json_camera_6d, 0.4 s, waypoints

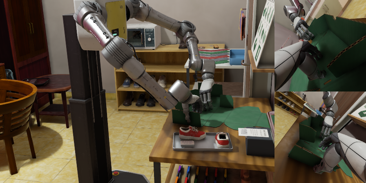R 269 119 1680, 18 87 46, 55 -48 68, 69, tips 12 9 134, 25 94 136, 7 94 135, -11 94 131. L 388 82 1860, 27 96 13, 45 -24 86, 48, tips 14 -19 133, 25 -84 135, 6 -82 135, -11 -84 131. Base. Camera 673, -5 -95 -30
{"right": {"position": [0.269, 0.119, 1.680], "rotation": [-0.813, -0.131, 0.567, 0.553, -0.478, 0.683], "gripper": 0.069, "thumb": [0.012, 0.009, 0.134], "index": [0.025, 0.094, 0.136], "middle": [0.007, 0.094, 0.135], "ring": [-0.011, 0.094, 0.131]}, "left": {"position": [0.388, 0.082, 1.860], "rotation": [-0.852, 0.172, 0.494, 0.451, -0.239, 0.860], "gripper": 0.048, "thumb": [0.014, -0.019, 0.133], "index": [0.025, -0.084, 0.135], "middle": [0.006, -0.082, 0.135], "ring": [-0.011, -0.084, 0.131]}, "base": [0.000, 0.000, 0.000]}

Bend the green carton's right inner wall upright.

{"right": {"position": [0.278, 0.136, 1.698], "rotation": [-0.829, -0.126, 0.545, 0.537, -0.455, 0.711], "gripper": 0.058, "thumb": [0.011, 0.009, 0.134], "index": [0.025, 0.094, 0.135], "middle": [0.007, 0.094, 0.135], "ring": [-0.011, 0.095, 0.131]}, "left": {"position": [0.387, 0.100, 1.868], "rotation": [-0.856, 0.160, 0.492, 0.454, -0.222, 0.863], "gripper": 0.033, "thumb": [0.014, -0.022, 0.134], "index": [0.025, -0.081, 0.135], "middle": [0.006, -0.081, 0.135], "ring": [-0.011, -0.084, 0.131]}, "base": [0.000, 0.000, 0.000]}
